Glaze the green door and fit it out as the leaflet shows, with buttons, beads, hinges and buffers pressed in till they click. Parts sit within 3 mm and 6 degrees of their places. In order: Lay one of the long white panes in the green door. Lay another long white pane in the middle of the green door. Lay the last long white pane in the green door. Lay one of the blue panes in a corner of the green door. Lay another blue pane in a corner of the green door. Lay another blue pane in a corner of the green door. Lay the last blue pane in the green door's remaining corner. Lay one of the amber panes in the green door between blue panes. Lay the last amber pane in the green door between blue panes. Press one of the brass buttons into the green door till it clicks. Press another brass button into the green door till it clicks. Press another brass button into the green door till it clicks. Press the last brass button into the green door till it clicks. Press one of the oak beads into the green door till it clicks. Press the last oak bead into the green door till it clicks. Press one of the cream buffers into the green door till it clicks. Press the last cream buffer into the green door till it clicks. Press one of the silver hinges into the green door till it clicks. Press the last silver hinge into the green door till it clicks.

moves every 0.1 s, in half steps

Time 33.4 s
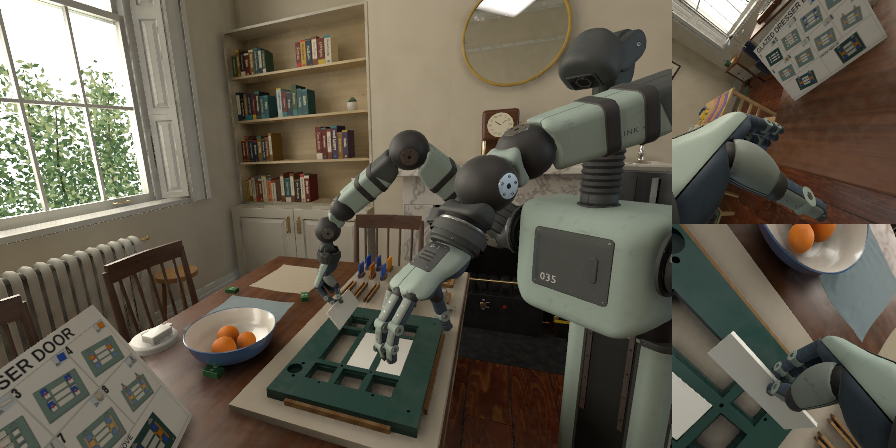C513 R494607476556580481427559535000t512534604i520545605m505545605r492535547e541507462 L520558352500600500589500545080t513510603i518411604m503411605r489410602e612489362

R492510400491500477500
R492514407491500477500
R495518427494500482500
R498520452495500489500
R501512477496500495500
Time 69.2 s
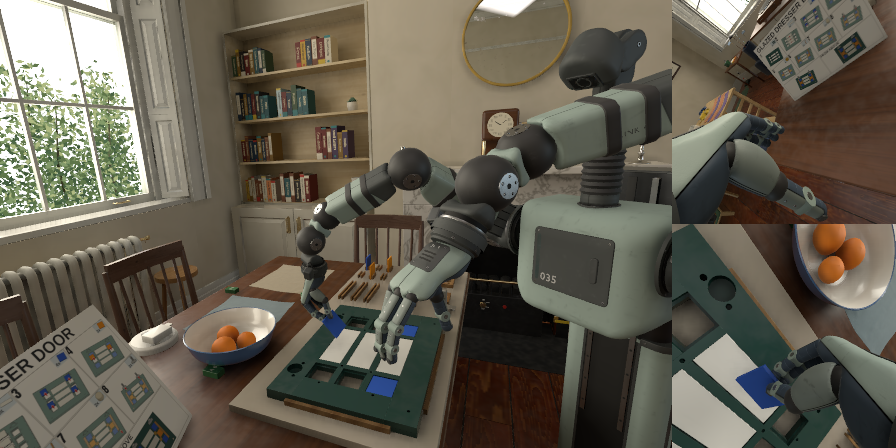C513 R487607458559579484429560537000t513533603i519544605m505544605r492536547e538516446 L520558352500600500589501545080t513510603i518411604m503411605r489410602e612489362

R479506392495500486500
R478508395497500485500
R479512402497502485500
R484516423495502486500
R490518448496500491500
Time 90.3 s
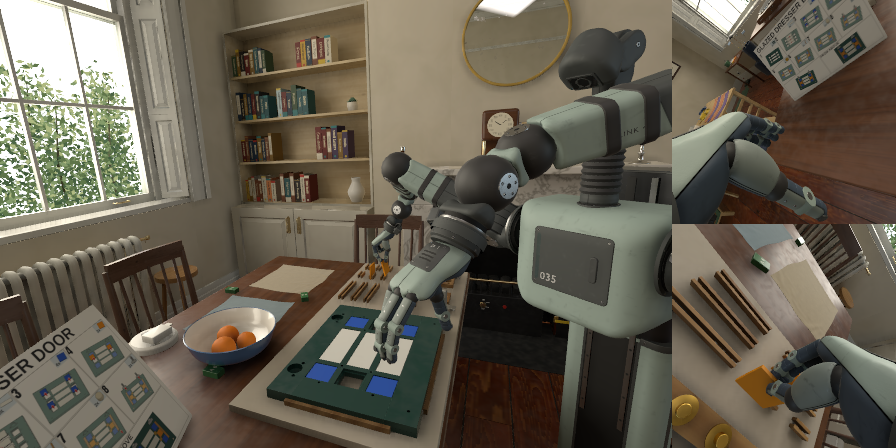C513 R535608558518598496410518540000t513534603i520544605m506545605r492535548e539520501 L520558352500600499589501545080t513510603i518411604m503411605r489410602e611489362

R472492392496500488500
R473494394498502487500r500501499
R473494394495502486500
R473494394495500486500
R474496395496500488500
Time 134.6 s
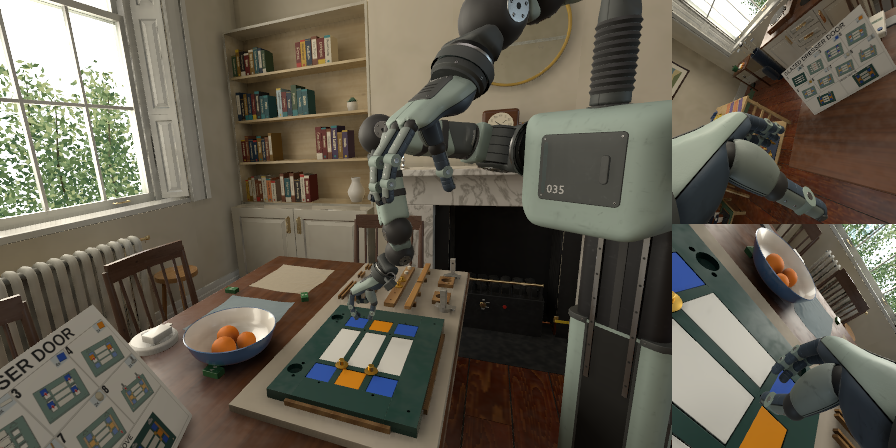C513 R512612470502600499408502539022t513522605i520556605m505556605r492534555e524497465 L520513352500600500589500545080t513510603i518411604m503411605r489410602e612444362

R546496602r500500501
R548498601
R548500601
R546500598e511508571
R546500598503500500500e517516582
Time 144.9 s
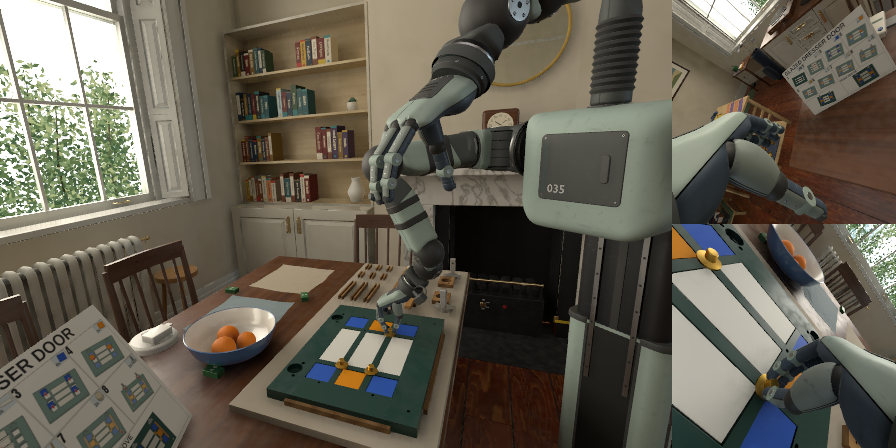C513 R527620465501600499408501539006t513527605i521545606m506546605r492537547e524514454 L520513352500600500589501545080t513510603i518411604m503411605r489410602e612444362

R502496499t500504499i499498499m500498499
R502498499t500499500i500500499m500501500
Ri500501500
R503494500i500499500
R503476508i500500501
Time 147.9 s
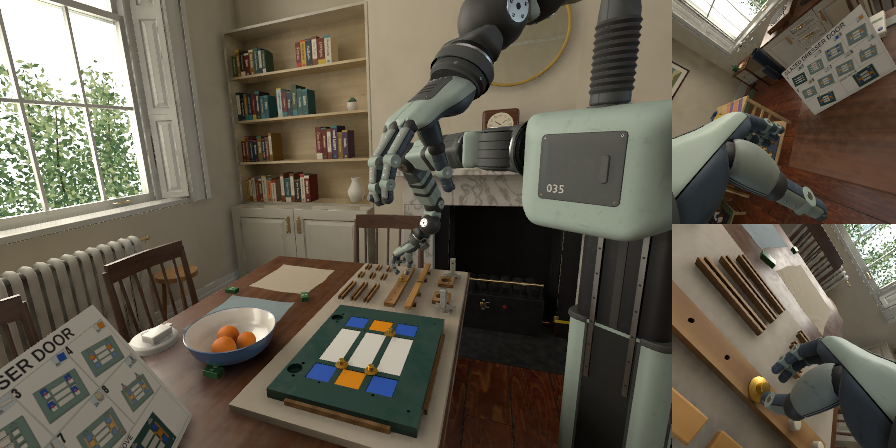C513 R552618557502600500408501539021t512523604i520556605m506556605r492534555e553515530 L520513352500600500589500545080t513510603i518411604m503411605r489410602e611444362

R503504498
R503514498
R502518499
R502516499501502502500m500499500
R502512499t500504500i500497500m500495500
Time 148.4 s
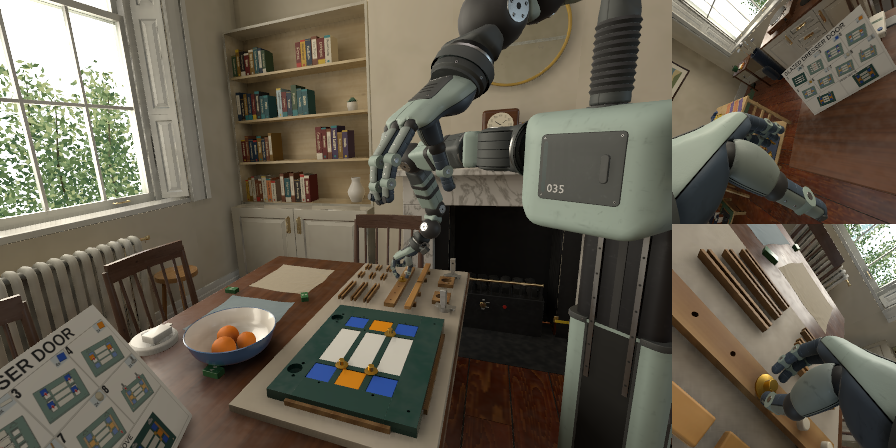C513 R552621557501600501408501539021t512523604i520556605m506556605r492534555e556515532 L520513352500600500589501545080t513510603i518411604m503411605r489410602e611444362

R502508499t500505500i500496500
Ri500496500m500494500
Rt500504500i500496500m500494500
Rt500504500i500496500m500494500
Rt500499500i500496500m500499499
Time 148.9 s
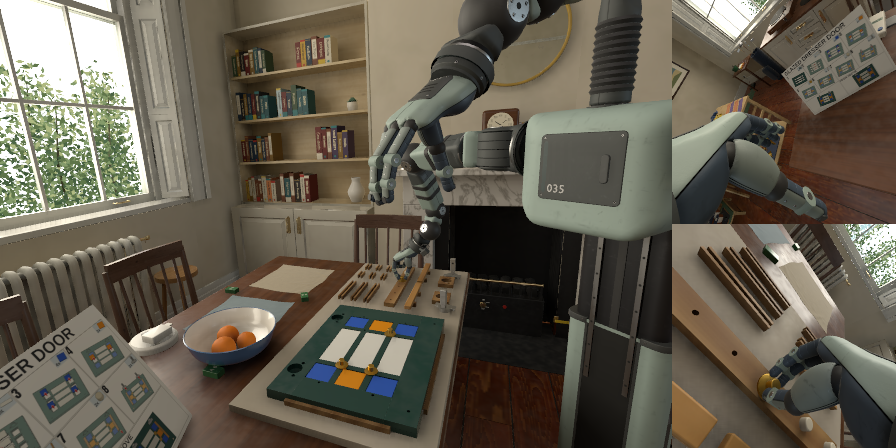C513 R552623557501600501408500540010t512527605i520550605m506549606r492534555e558515533 L520513352500600500589500545080t513510603i518411604m503411605r489410602e611444362

Ri500495500
Ri500495500
Rt500501500i500495500
Rt500502500i499498500
Rt501507498i499498498m499498499
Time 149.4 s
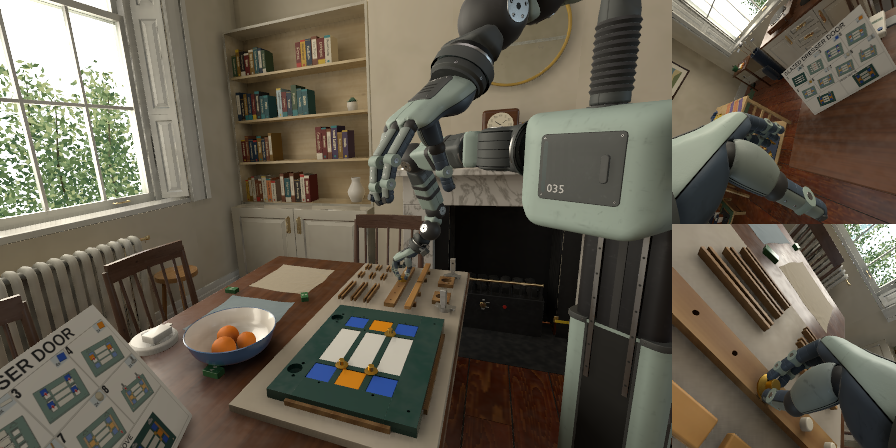C513 R552623557501600501408501540009t512526605i520546606m506549605r492534555e558515533 L520513352500600500589500545080t513510603i518411604m503411605r489410602e611444362

R504500499t501508498i499498498m499497499r500500497
R504500499500498497500t501509498i499496499m500496499
Ri499495499m500496499
Rt500509497i498494498m500495498r500500498
Rt500510497r500500498
Rr500500498
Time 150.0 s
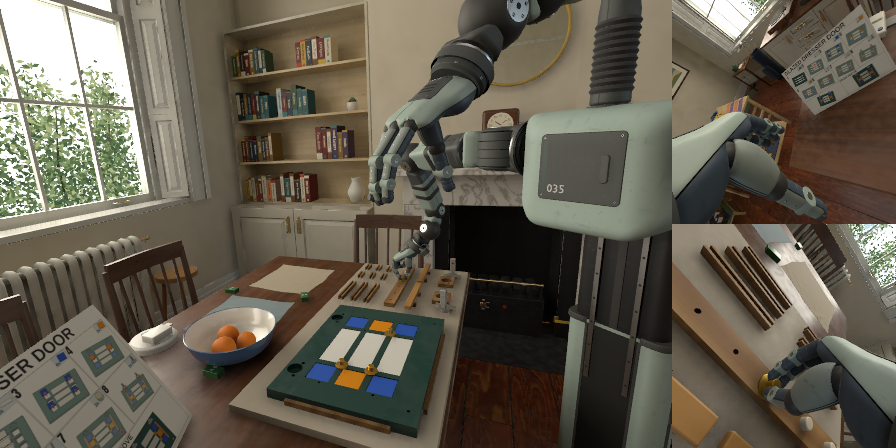C513 R552623557502600501408502539006t513528604i520546605m505548605r492534552e557515532 L520513352500600500589500545080t513510603i518411604m503411605r489410602e611444362

Rr500500498
R502484496i499494498r500500498
R501464492
R487456465r500501498
R471462432
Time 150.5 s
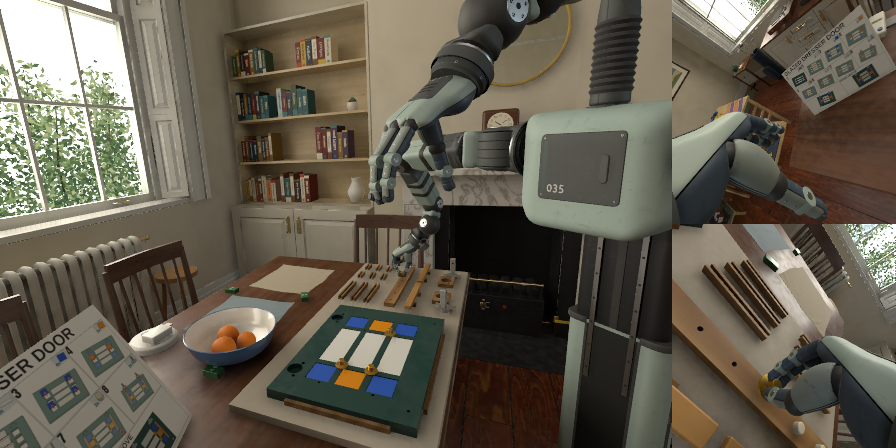C513 R551617554502600501408502539006t512528604i520546605m505548605r492535549e550514527 L520513352500600499589501545080t513510603i518411604m503411605r489410602e611444362

R460472410t501511497m500494498
R458480404t502512496m500494497r500501499
R459486402498500501500t502514495i499493497m500493497
R460490403t501511497i499494498m499494498
R460490403t501509497i499495498m499495498
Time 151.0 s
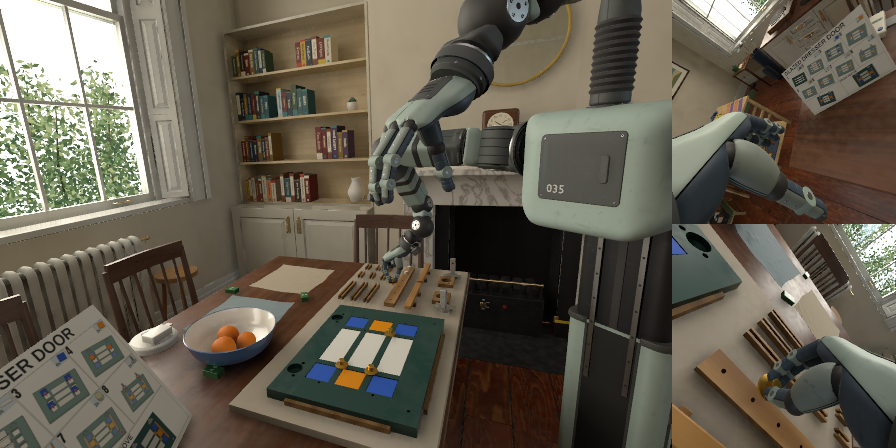C513 R538612527502600500408501539006t512528604i520546605m505548605r492536547e534509510 L520513352500600499589501545080t513510603i518411604m503411605r489410602e611444362

R458490400
R456494398
R458496400
R459496402
R459498402e484468423
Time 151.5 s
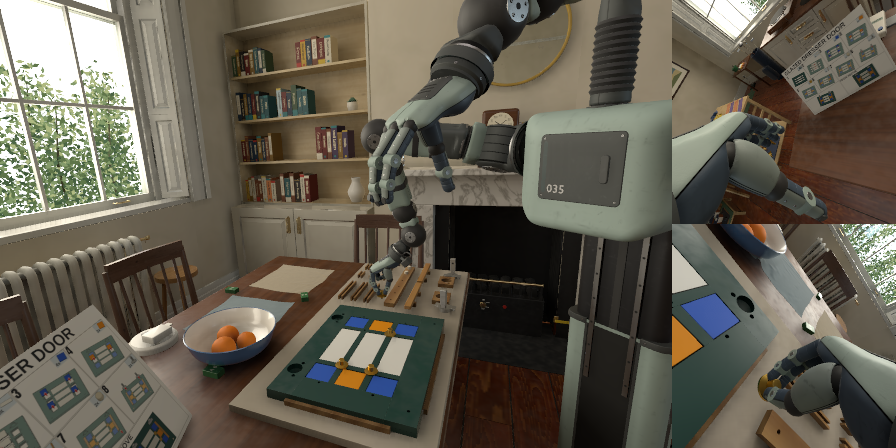C513 R525612501502600500408502539006t512528604i520546605m505548605r492536547e526498492 L520513352500600500589500545080t513510603i518411604m503411605r489410602e611444362

R460500403e484486420
R458500404e489502427
R457504406e491512430
R460508410501502502500e493518431
R471514425
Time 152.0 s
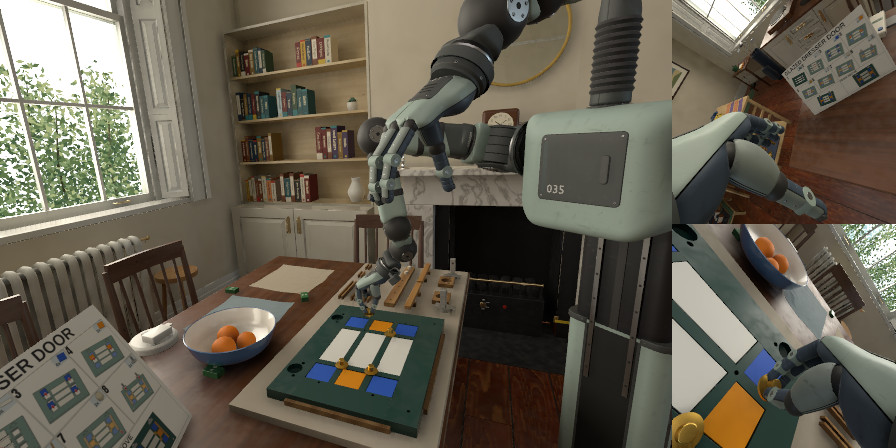C513 R515613478501600501408501539006t512528604i520546605m505548605r492536547e523498472 L520513352500600500589500545080t513510603i518411604m503411605r489410602e612444362

R479518446
R489516471
hold
hold
R504498502
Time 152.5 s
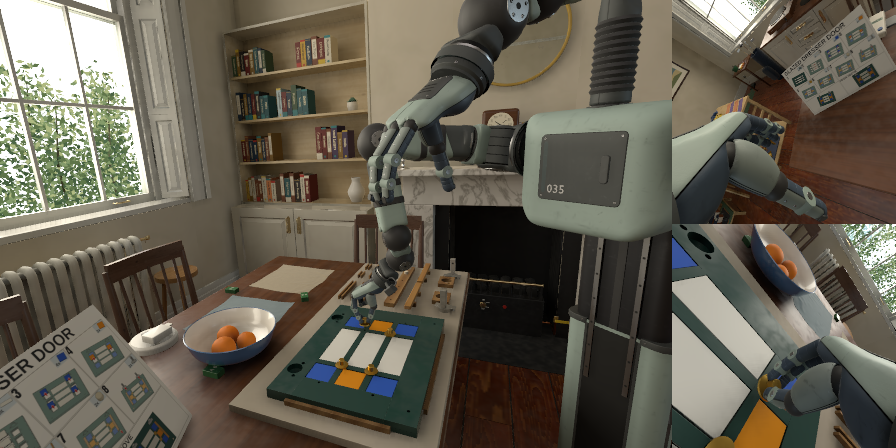C513 R511616471501600501408501539006t512528604i520546605m505548605r492536547e523502466 L520513352500600499589501545080t513510603i518411604m503411605r489410602e612444362

hold
hold
R502504499502500499500
R500510497
R499510498
R498508501
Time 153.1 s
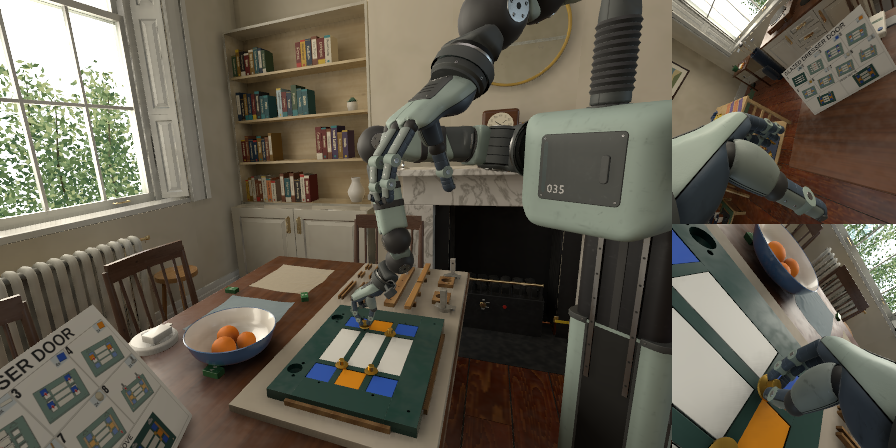C513 R511618471502600502408501539006t512528604i520546605m505548605r492536547e523503465 L520513352500600500589500545080t513510603i518411604m503411605r489410602e612444362

R501506504
R502504503
R503504500
R502506499
hold
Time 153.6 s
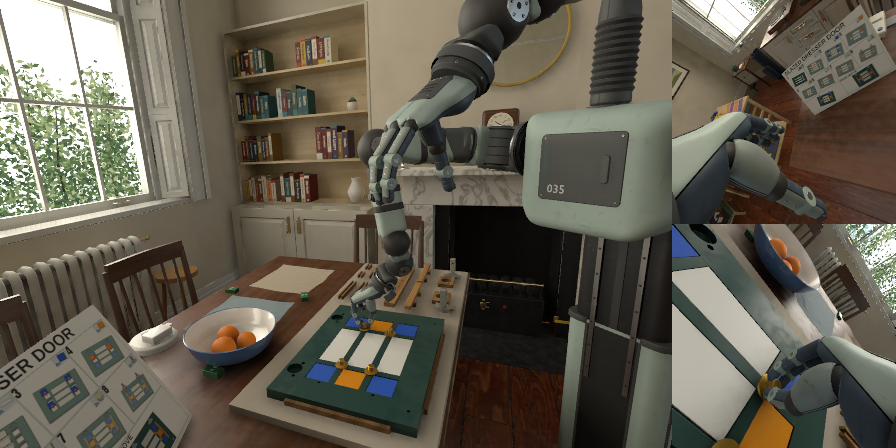C513 R511620471502600502408501539006t512528604i520546605m505548605r492536547e523505465 L520513352500600500589500545080t513510603i518411604m503411605r489410602e612444362

hold
Rt501511496m500495497
Rt501513496m500494497
R503500500t501514496i498494498
R503504500m500494497
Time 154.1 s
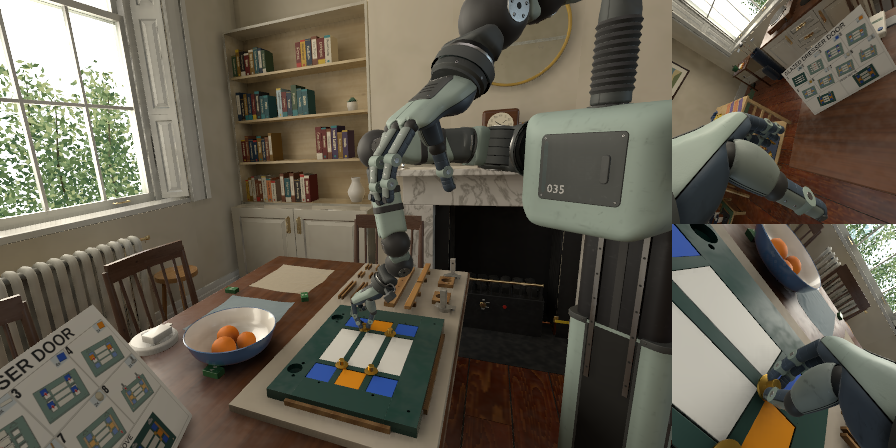C513 R511620471502600502408501539006t512528604i520545605m505547605r492536547e523506465 L520513352500600500589500545080t513510603i518411604m503411605r489410602e612444362

R502510499
R502514499499500498500t501513496i499495498
R504518499t501515495i499495498
R504524499
R504528499t502515495i499494498m499495498
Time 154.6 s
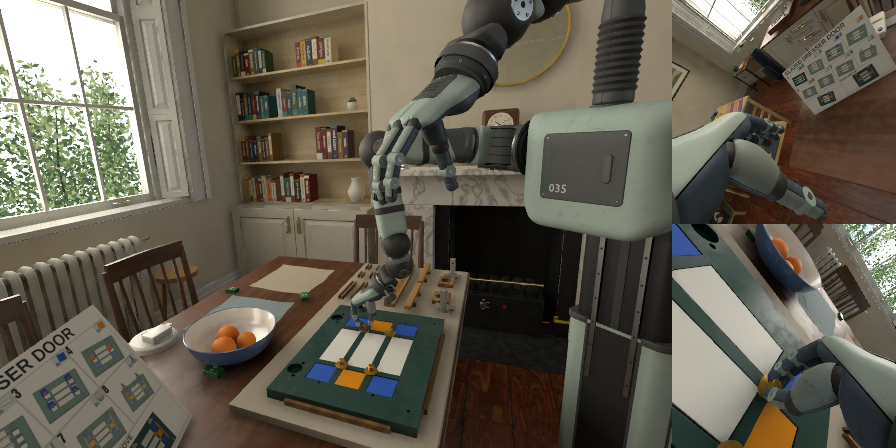C513 R511621471501600501408501539006t512527605i520545605m505547604r492536547e522507465 L521513352499600500589501545080t513510603i518411604m503411605r489410602e611444362

R504528499
hold
hold
R506510501
R506494501
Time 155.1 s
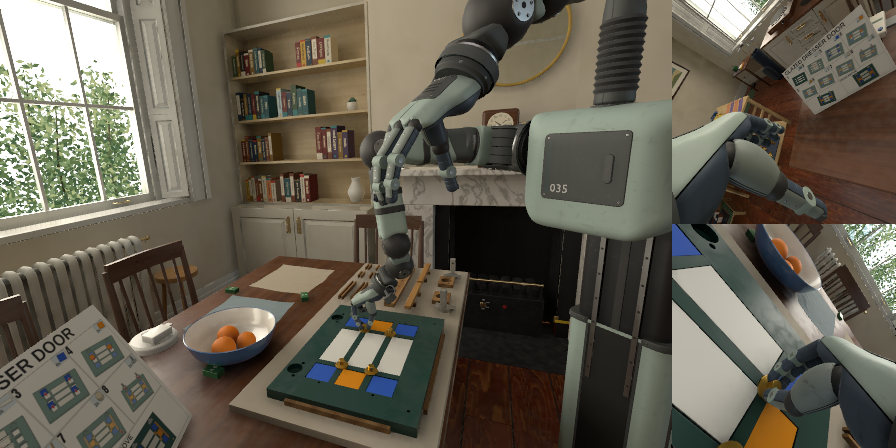C513 R511621471501600501408501539006t512527604i520545605m504546604r492536547e522506465 L521513352500600500589501545080t513510603i518411604m503411605r489410602e611444362

R503492500
R503492500m500494497
hold
hold
R503496500t501511497i499495498m500496498
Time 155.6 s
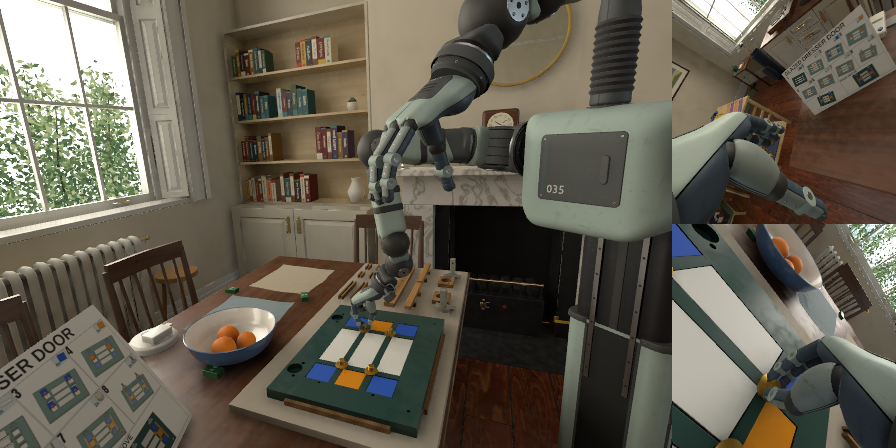C513 R511621471502600501408502539006t512528604i520545605m504547605r492536547e522505465 L520513352500600500589501545080t513510603i518411604m503411605r489410602e612444362

R503498500t500504499i499498499m500498499
Rt500499500i500501500m500501500
R503492500i499500500m500501500
R504476505i500500499
R508460514i500500499
R517462544t500498500i500503500m500503500
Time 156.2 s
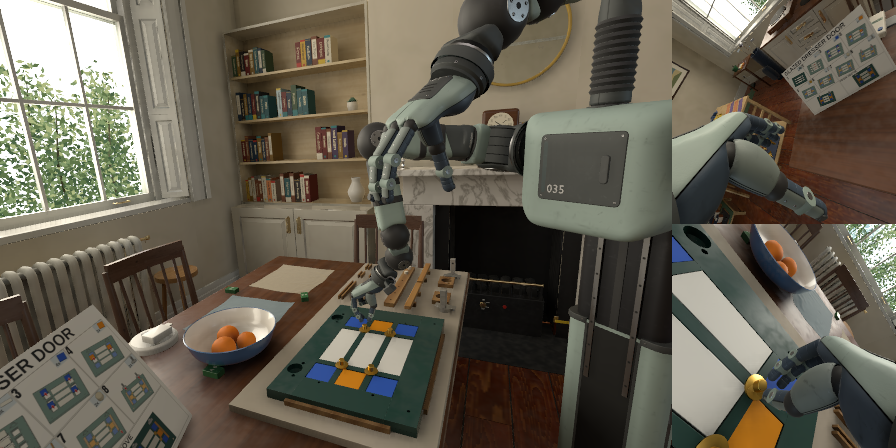C513 R512615473502600501408502539008t512526605i520546605m504548605r492536547e523501467 L520513352500600500589500545080t513510603i518411604m503411605r489410602e612444362

R528472576t500495500i500510501m500507501r500499504
R536482595t500491500i500512501m501510501
R538488598501500502500t501491500i500512500m501511500r500500505
R548494594t501494500r500499505
R559498586t500498500e510512559
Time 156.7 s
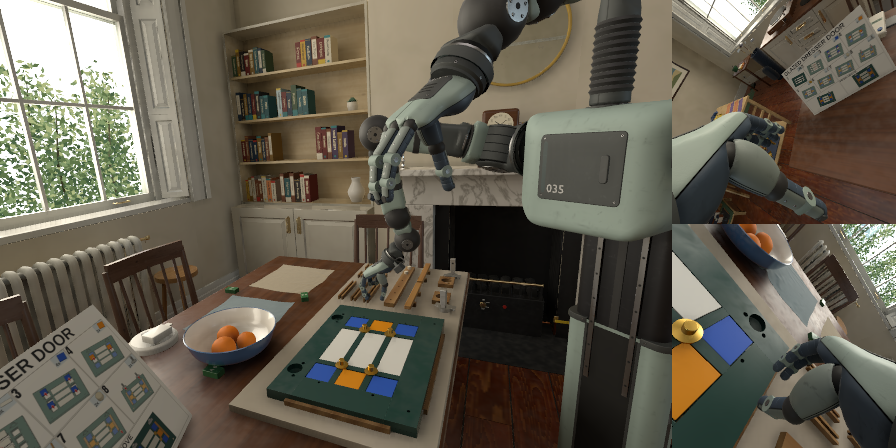C513 R522612498502600501408501539031t513517605i520561605m505561605r492535553e525496485 L520513352500600499589500545080t513510603i518411604m503411605r489410602e612444362

R570500577r500499503e514528571
R577502570e526540595
R586504564e549556627
R589506559e572564638
R587510556e584562624
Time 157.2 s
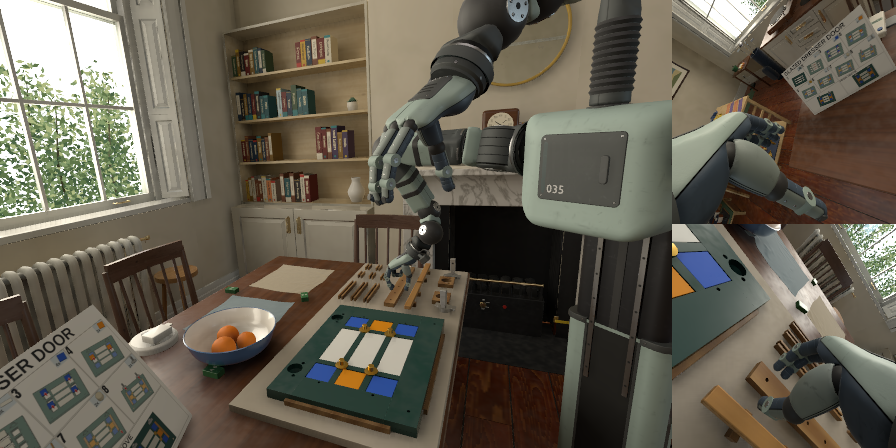C513 R544613515503600501408502540032t512517605i520561605m505562605r492534555e535508512 L520513352500600499589501545080t513510603i518411604m503411605r489410602e612444362

R579514552e589550603
R560518538e578532577
R538518525e558516550
R518510512
R508504504
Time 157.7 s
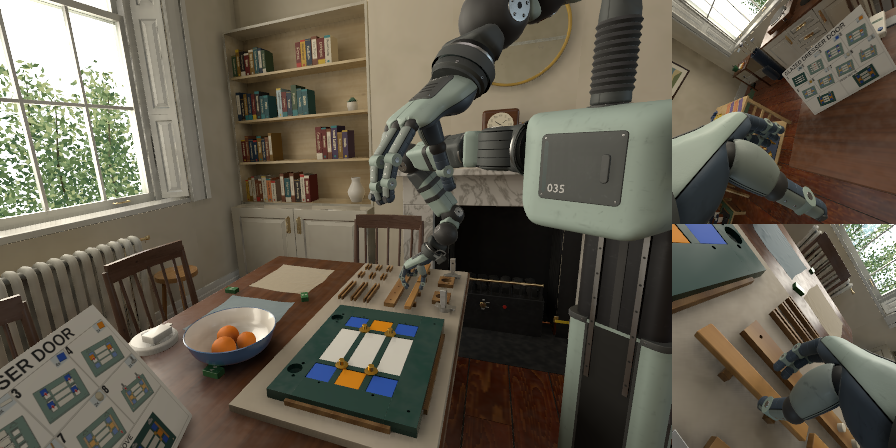C513 R555617523501600501408501539032t512517605i520561605m505562605r492534555e553515530 L520513352500600500589500545080t513510603i518411604m503411605r489410602e611444362

hold
hold
R502510496
R502518496
R502522499498500501500
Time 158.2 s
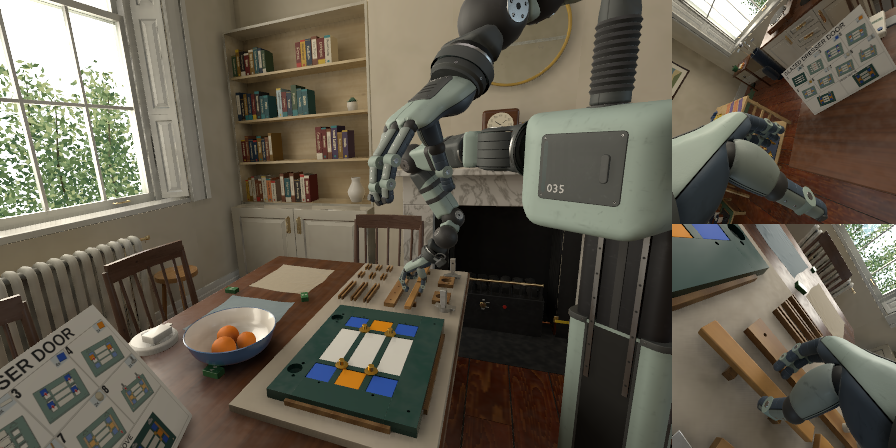C513 R555620522501600501408501539032t512517605i520561605m505562605r492534555e557516532 L520513352500600500589500545080t513510603i518411604m503411605r489410602e611444362

R502520499t500503500i500498500m500499500
R503514500t500506500i500495500m500496500
R502506499
Rt500505500i500495500m500496500
Rt500505500i500495500m500496500
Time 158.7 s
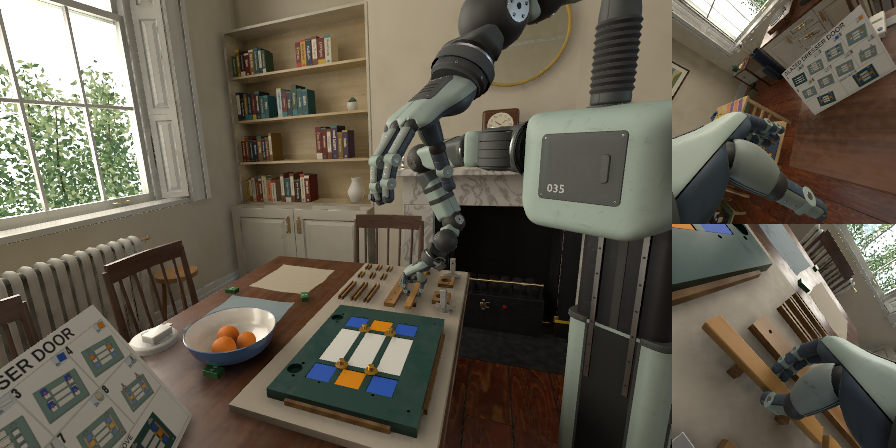C513 R555623522501600500408501539022t512522605i520557605m505558605r492534555e564516536 L520513352500600500589500545080t513510603i518411604m503411605r489410602e611444362

Rt500504500i500495500m500496500
Rt500505500i500495500m500496500
R504500499t500500499i500500499m500495501
Rt501505499i499497499m500499500
Rt501513496i499494498m500496498r500500498
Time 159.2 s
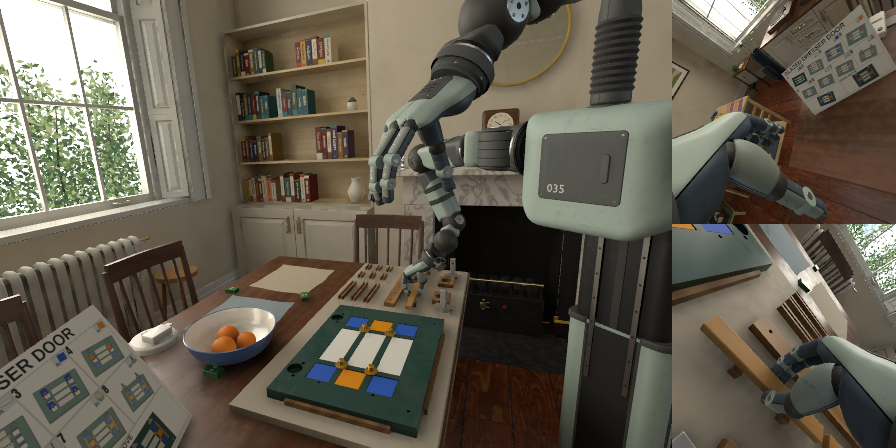C513 R555623522501600500408501539017t512524605i520554605m505554606r492534555e565516537 L520513352500600500589500545080t513510603i518411604m503411605r489410602e611444362

Rt502520494i498490498m499493496
R500496497t502521493i498489497m499491496r500500497
R493480490500494500500
R482464478500484500500i499489496r500500498
R458464452500474500500r500500498
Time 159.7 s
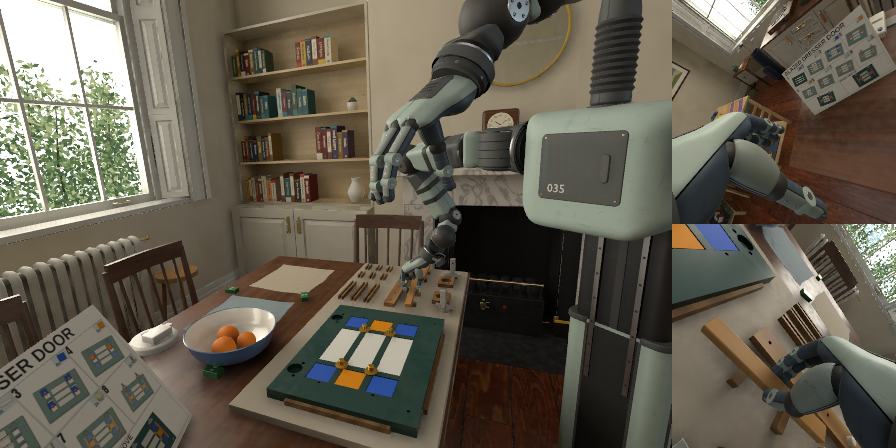C513 R552618519501600500405501532015t512526605i520553606m505554605r492534552e553516530 L520513352500600499589501545080t513510603i518411604m503411605r489410602e611444362

R434474429500466500500r500500498
R424482419500462500500
R423486417500462500500r500500498
R425488416500464500500
R425488413500462500500
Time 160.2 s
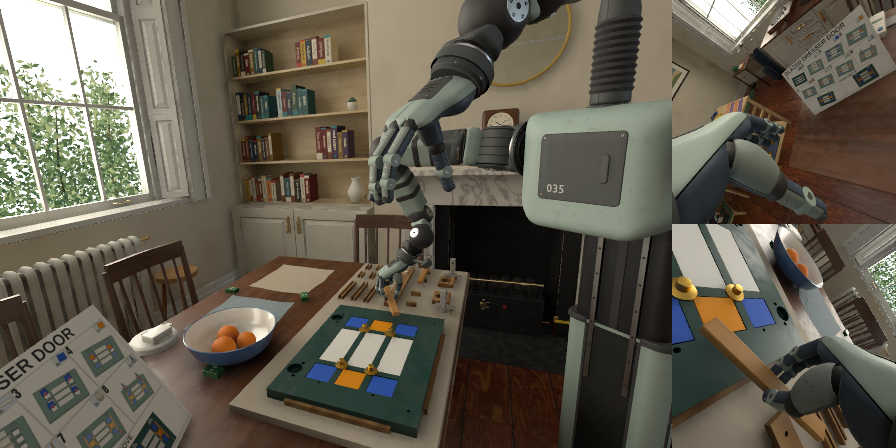C513 R531615498502600500400502499015t512526605i520553605m505554605r492534549e533509508 L520513352500600499589501545080t513510603i518411604m503411605r489410602e611444362

R427488412500462500500m500491496r500501498
R432488409500462500500
R438488407500462500500
R443490403500460500500
R450492400500460500500r499501499
